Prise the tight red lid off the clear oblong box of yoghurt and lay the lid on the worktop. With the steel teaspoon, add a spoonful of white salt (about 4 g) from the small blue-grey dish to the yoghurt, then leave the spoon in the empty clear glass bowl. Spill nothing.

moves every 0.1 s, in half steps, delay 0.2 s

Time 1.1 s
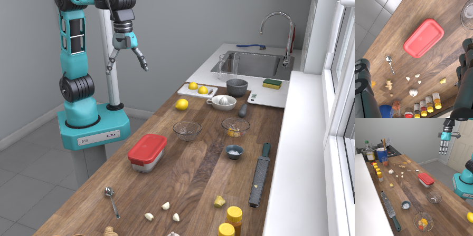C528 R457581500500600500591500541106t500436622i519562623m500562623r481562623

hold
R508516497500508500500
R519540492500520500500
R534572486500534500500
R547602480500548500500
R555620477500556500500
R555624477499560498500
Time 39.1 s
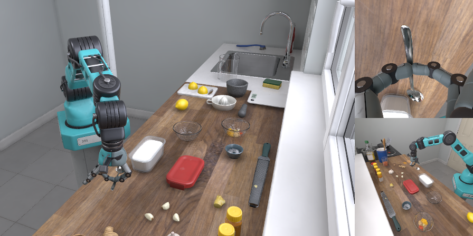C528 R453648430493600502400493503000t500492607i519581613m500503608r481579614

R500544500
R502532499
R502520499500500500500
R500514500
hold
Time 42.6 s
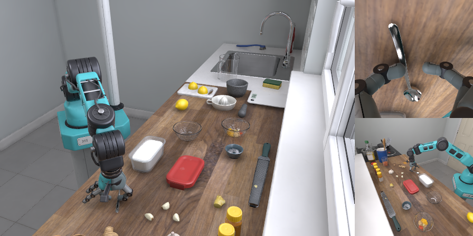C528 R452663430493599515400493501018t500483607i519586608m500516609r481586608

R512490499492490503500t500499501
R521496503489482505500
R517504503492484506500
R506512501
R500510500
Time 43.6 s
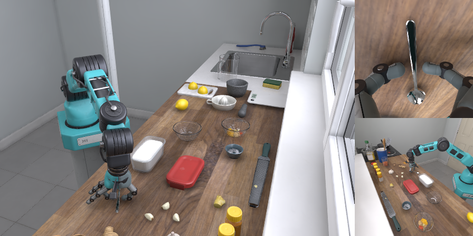C528 R455664430489599508401490492019t500482608i519586608m500516609r481586608

R499506496
R500506500
R500506500
R500506500
R500508500
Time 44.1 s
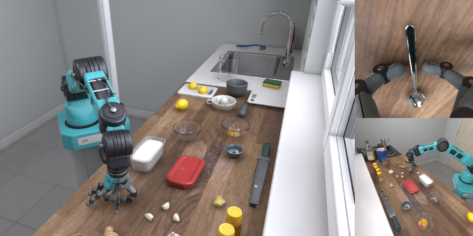C528 R455665429489599508401490492019t500482608i519586608m500516609r481586608

R500500500
hold
hold
hold
hold
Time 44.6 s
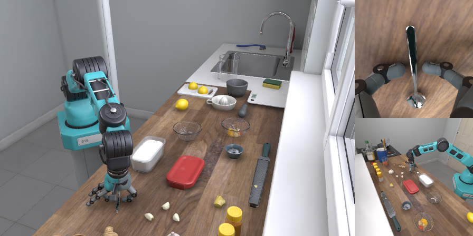C528 R455665429489599508401490492018t500483608i519586608m500516609r481586608

hold
Rt500503500m500497500
Rt500505500m500495500
hold
Rt500504500m500495500
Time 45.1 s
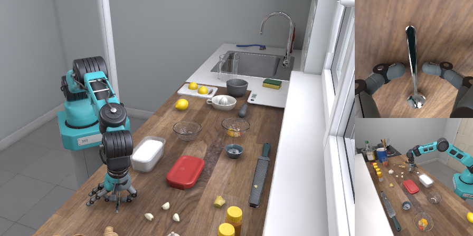C528 R455665429489599508401490492018t500483608i519586608m500516609r481586608

Rt500503500m500495500
Rt500503500m500495500
Rt500503500m500495500
Rt500502500m500499500
Rt500506496i500498502m500489493r500498502
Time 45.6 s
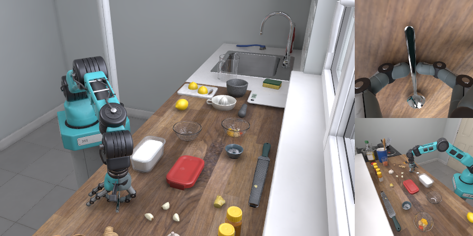C528 R455665429489599508401490492005t500488608i519586608m500508609r481586608

Rt500513490i500497503m500479482r500495504
R500502500t500517485i500495504m500474474r500495504
Rt500514489i500495504m500478480r500495504
Rt500513492i500495504m500479484r500495504
Rt500511494i500495504m500481487r500495504
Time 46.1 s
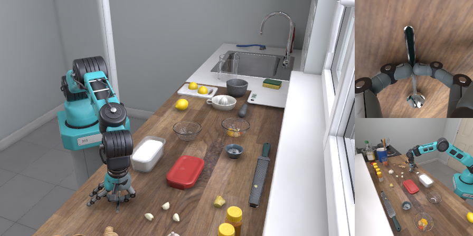C528 R455665429489599508401490492000t500491606i519584611m500506608r481582612

Rt500508495i500494504m500484490r500494504
Rt500506497m500488493
Rt500504498m500492495r500498501
Rt500501500i500501500m500496498r500501499
Ri500503498r500504498
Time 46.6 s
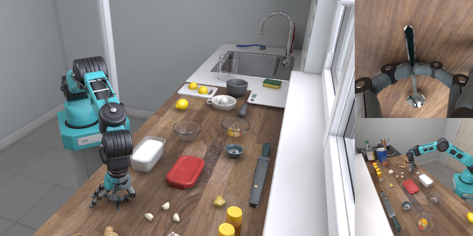C528 R455665429489599508401490492000t500491606i519576616m500506608r481575617

Ri500504497r500505497
Ri500505496
R500498500r500504497
R500496500
R500490500
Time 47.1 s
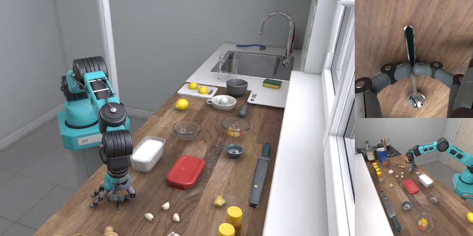C528 R455665429489599508401490492000t500491607i519577616m500506608r481579615

R500480500
R500466500i500503498
R500456500r500501499
R500456500
R500464500
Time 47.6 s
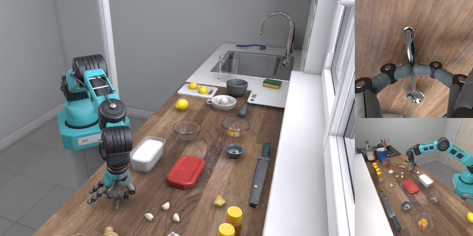C528 R455660429489599508401490492000t500490607i519581613m500505608r481583612

R500476500
hold
hold
hold
R503478501
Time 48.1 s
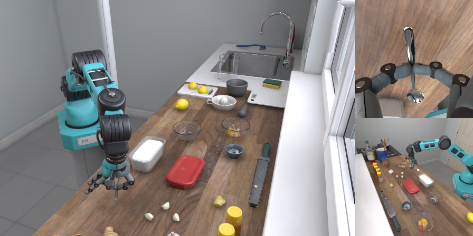C528 R455652429489599508401490492000t500490607i519583611m500505608r481581613

R511458505497498499500
R540448516489496495500
R570452528480496492500
R590460536475496488500
R595470540475496488500
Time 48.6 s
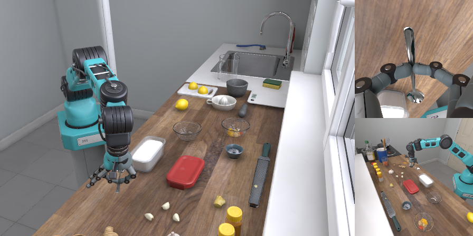C528 R458646431491599505401491491000t500490607i519583611m500505608r481581613

R597476540473494489500
R599478542473494489500
R595478544473496489500
R593478543473496489500
R595480544473494489500
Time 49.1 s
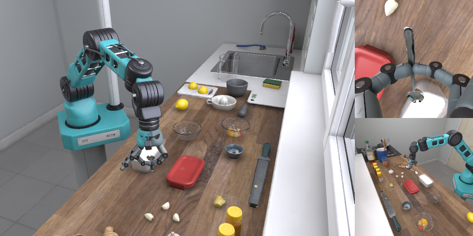C528 R483638441501598481401499487000t500490607i519583611m500505608r481581613

R595480547472494490500
R595480547472496490500t500503499m500496498
R593480548472496490500
R593482551473496492500
R594482552473494492500
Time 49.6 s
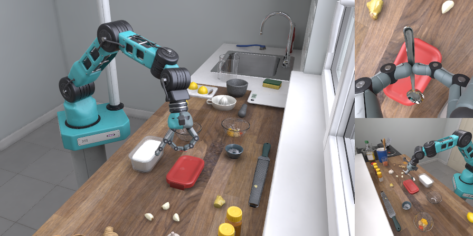C528 R508632452511590458402504483000t500490607i519583611m500505608r481581613

R593484551472496490500
R591486552472496490500
R592486553472496490500
R591488552473496492500
R589496553473496492500
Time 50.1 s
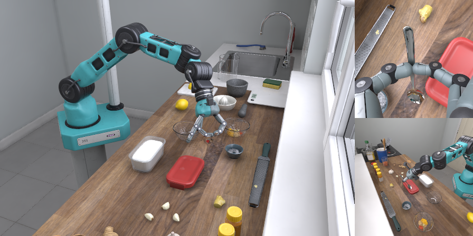C528 R532627466521575438403508477000t500491607i519583611m500505608r481581613

R581506549474496494500
R561528536481498494500
R538546520489500495500
R517546508494500499500
R505536504
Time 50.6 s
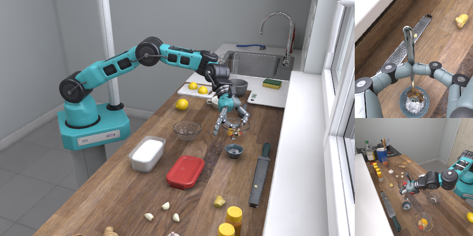C528 R554628478527558424404509472000t500491607i519583611m500505608r481581613

R500520500
R500508500
hold
hold
R500510500498496497500
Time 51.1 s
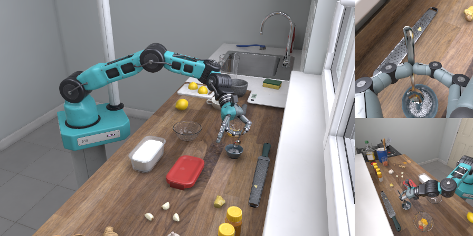C528 R556635479528556422404508472000t500491607i519583611m500505609r481581613

R501522502494494495500
R504526502493492493500
R505526504494492495500
R501518502495496496500
R500514500
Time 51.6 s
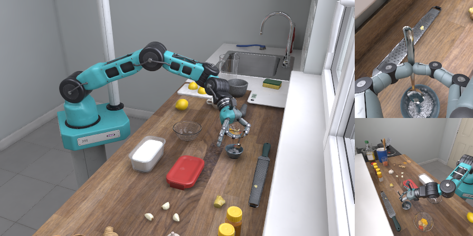C528 R556639480532553421406510468000t500491607i519583611m500505609r481581613

R500510500
R501508497503500501500
R501508494508500502500
R500508490516500502500
R500508490518500502500
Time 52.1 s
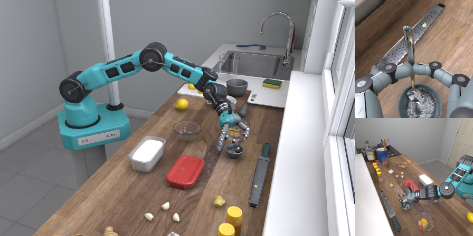C528 R557643480535551421407511466000t500491607i519583611m500505609r481581613

R500508490520500501500
R501514487527498501500
R501518487533496502500
R501516487527496501500
R501512494522498500500
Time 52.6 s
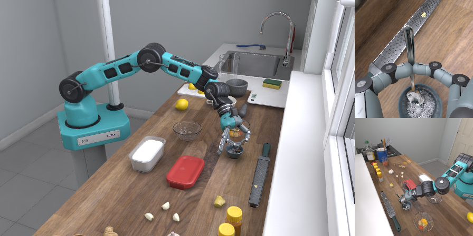C528 R557646477534565432406516468000t500491607i519583611m500505609r481581613

R499512496519498499500
R498512497517498500500
R497512499517498500500
R496512501517498500500
R496510501517498500500
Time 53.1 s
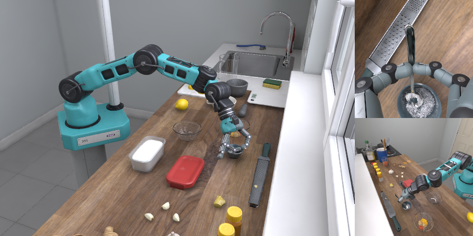C528 R557649476535577447407522470000t500491607i519583611m500505609r481581613

R495508503516498502500
R496508505513500501500
R497506507510500500500
R499504503512500499500
R497502499514502500500
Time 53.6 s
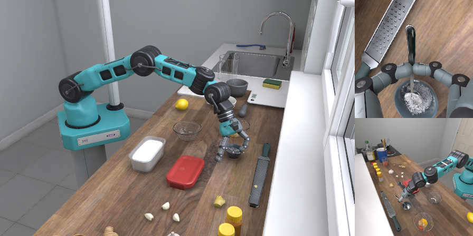C528 R556652477535585459407525473000t500491607i519583611m500505609r481581613

R493504497517508500500
R491504497522512500500
R487506492528516498500
R483508490532518497500
R480506492531518496500
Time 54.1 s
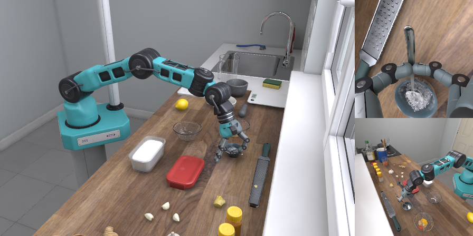C528 R554653477533590470406528481000t500491607i519583611m500505609r481581613

R478498493528518495500
R479488490524512496500
R480486489519506499500
R483486490514502500500
R486486490512500499500
